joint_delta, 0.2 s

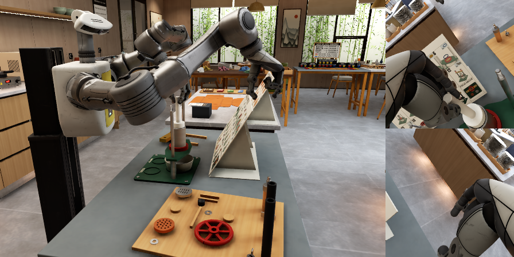R joints 64 78 -32 106 81 -83 31, 657 -395 332, 0 1 -100, 98 18 0, 36, tips 13 15 126, 16 86 128, 7 47 80, -11 44 71. L joints 113 20 -65 106 -105 92 -88, 404 -180 288, 3 -1 -100, -95 32 -3, 8, tips 16 -36 134, 26 -60 136, 7 -62 135, -11 -47 60. Torso joints 599. Base. Camera 323 -1226 492, 12 95 -29, 99 -13 -1

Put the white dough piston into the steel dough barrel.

R500500500500500500500501t500500500i500500500m500500500r500500499 L500499499501499500502492t501480493i498511495m499510495r500500500
